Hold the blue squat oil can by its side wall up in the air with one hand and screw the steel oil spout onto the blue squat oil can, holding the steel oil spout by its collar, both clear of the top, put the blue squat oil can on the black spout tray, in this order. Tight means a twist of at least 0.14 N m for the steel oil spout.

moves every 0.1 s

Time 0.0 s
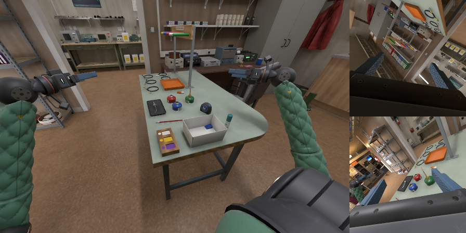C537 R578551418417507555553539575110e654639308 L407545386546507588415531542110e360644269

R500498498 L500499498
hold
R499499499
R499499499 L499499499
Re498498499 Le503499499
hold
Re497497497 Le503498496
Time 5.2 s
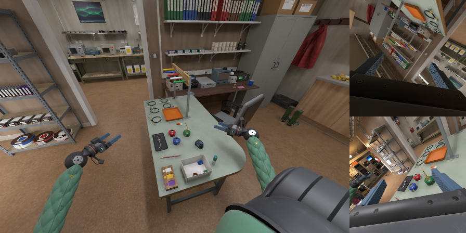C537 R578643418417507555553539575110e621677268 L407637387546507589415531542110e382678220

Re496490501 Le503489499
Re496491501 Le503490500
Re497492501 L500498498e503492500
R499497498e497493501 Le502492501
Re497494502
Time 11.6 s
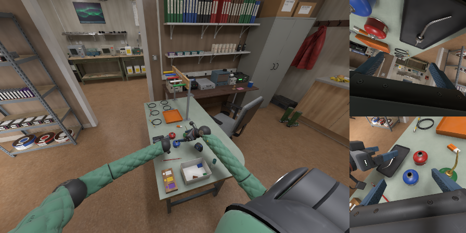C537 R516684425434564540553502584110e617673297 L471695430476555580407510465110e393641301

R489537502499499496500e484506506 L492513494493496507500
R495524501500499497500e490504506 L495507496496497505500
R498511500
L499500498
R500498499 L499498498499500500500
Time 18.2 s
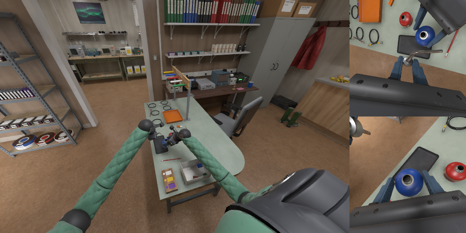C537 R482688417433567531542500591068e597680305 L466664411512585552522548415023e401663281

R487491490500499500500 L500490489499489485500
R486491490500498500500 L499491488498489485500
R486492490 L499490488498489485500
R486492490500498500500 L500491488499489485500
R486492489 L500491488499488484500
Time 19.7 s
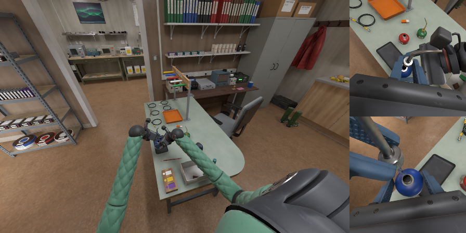C537 R468681408431567527537500593068e591681307 L471659408540569561583500445023e430681264

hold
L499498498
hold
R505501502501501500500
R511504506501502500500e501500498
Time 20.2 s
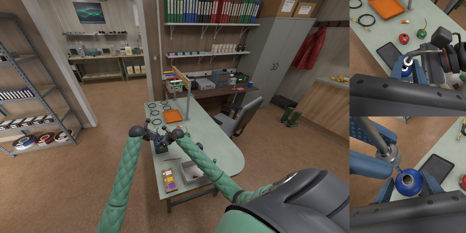C537 R470682409431567529538500592068e591681307 L471659408540568561583500445023e430681264

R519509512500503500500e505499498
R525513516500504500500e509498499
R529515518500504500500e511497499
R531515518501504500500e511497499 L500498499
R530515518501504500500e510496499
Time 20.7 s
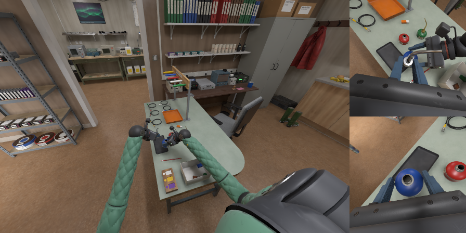C537 R484690419433567533544500590068e597680304 L471659408540568561583500445023e430681264

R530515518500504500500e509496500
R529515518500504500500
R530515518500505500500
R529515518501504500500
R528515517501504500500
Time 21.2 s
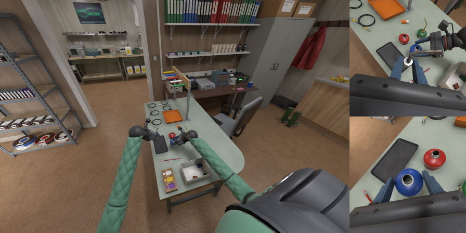C537 R500699429435566538551500586068e603678303 L470659408540568561583500445023e429681264

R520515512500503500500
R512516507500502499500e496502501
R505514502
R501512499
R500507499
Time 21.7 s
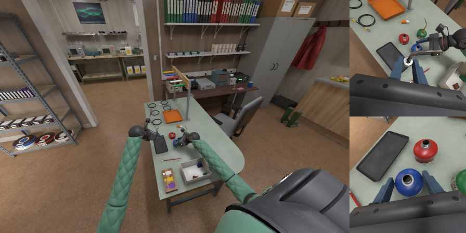C537 R504707432437567539553500585068e604678302 L470659408540568561583500445023e429681264

R500504499500500500512
hold
hold
hold
R499499498
R499501498
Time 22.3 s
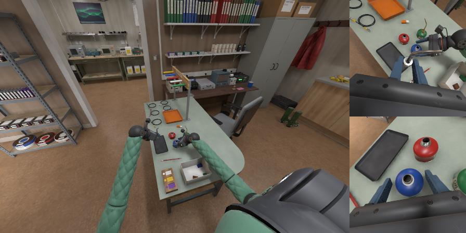C537 R504709432437567539553500585080e604678302 L470659408540568561583500445023e429681264

R499503499
R500506499
R500509499
R500509498
R499506499
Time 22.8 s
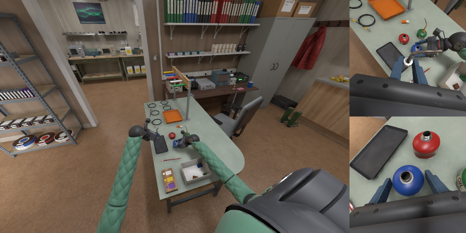C537 R504713432437567539553500585080e603679301 L470659408540568561583500445023e429681264

R499502499
hold
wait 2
R500498498500500500460
R500498499500500500460
R500498499500500500460
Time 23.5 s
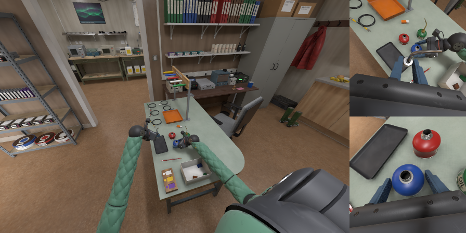C537 R504714432437567539553500585071e603679301 L470659408540568561583500445023e429681264

hold
R499498498500500500490
R499498499500500500490
R499495499500500500490
R500489499
R497480497
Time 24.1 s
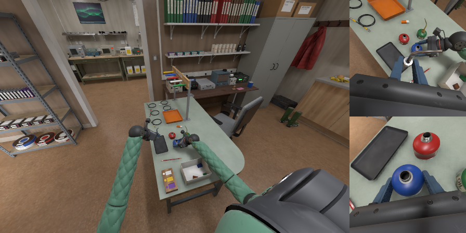C537 R504711432437567539553500585069e603679301 L470659408540568561583500445023e429681264

R492470493501499500500e498499506
R483463487501497500500e496499508
R474462482500495500500e493499510
R467464478500494500500e489500510
R464472476500495500500
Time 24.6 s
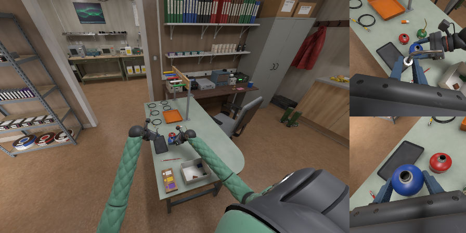C537 R492694424434567535547499588069e602679304 L470659408540568561583500445023e429681264

R463477476500495500500
R463479475500495500500
R463479475500495501500e480505506
R464480475500496500500
R468482478500496500500
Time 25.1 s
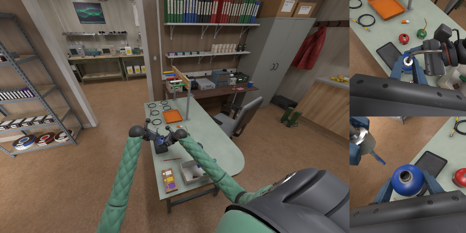C537 R473684412432567530540499592069e594681305 L471659408540568561583500445023e430681264

R477487484500497500500
R486492490
R494495495
hold
hold
hold
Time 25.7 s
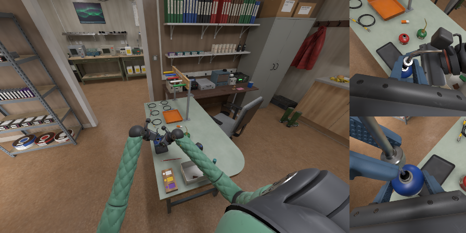C537 R468681408431567528538500593069e591681306 L471659408540568561583500445023e430681264

L499501499
L499503499
L499508499
L499513499500500501500
L499517498
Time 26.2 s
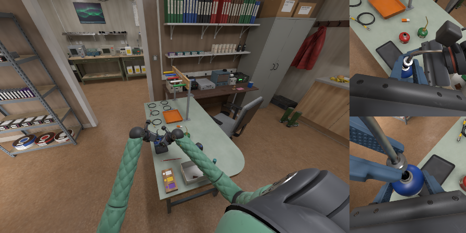C537 R468681408431567528538500593069e591682306 L470663408540569561583500445023e429681263

L500518498
L500515499
R499499498 L499510499
L499506498
L500505498
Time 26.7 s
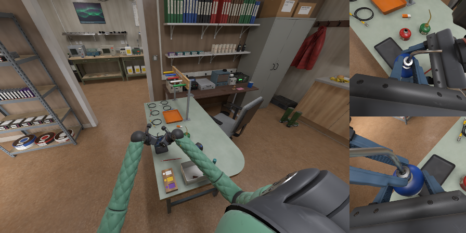C537 R468682408431567528538500593069e591682306 L470671408540569561583501445023e429683260

L500503499
L499501499
hold
hold
R500497498500495500500 L500499499500505500500e497497507
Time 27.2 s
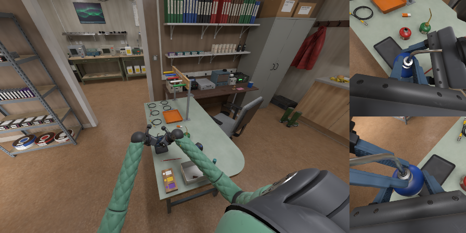C537 R468682408431567528537500593069e590682306 L470672408540569560583501444023e429683260

R500497498500489500500 L500500499500511500500
R500497498500484500500 L500500499500515500500
R500497497500481501500e507487526 L500500499500518501500
R500496497500480501500 L499499498500520501500
R500496496500480500500 L499499498500520501500
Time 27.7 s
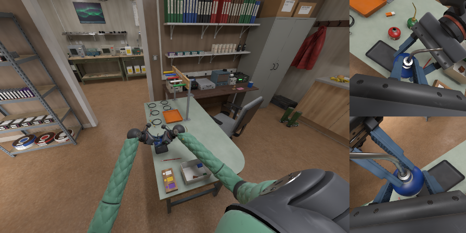C537 R468682408426567505507500600069e595676316 L471672408557568546562501422023e420679265

R501496496501480500500 L499499498500520501500
R501496496500480500500 L500499498500520501500
R501496497500480500500e492488526 L499499498500520501500e489483525
R501496497500479500500e489488526 L499499498500520501500
R502496497500479500500e488488526 L499499498500521501500
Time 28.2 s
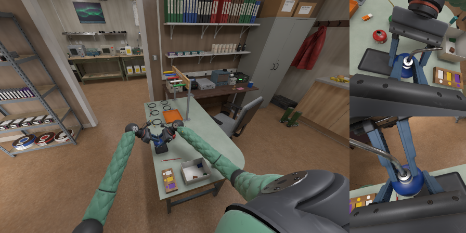C537 R468682407429567478470500595069e595669329 L471672407570568522530500404023e413672274

R502496497500479500500e487487527 L499499498500521501500
R501496497500480500500e485488526 L499499498500520501500
R502496497500479500500e483487526 L499499498501520501500
R502497497500479500500e481487526 L499499498501520501500
R502496498499479500500 L499499498501521501500
